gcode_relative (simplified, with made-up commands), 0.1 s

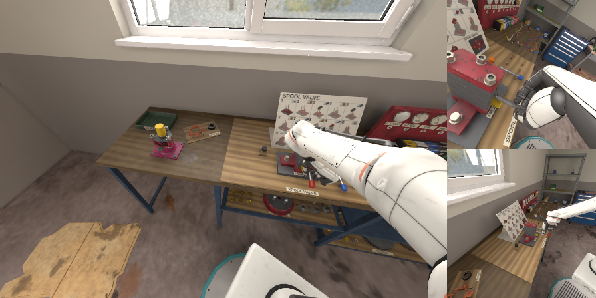R 535 104 133, 16 7 -98, 41 -91 0, 7, tips 21 51 176, 33 79 178, 8 80 177, -14 60 80, -31 59 72. Base. Camera 6 203 687, 56 40 -73, 58 -82 0

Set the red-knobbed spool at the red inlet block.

G91 G1 X2.8 Y1.1 Z0.0 A0.0 B0.0 C0.0 S0.0
